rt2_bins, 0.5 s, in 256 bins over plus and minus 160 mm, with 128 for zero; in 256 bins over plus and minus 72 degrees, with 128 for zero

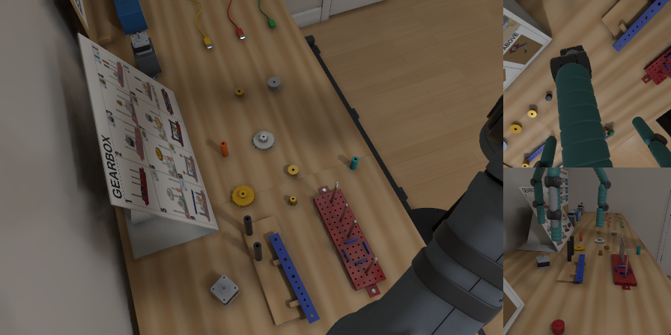R 560 191 198, 0 0 -100, 0 -100 0, 128. Base. Camera 666 191 868, -12 -48 -87, -95 32 -5

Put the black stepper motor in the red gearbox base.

0 128 128 128 128 128 128 0 128 78 128
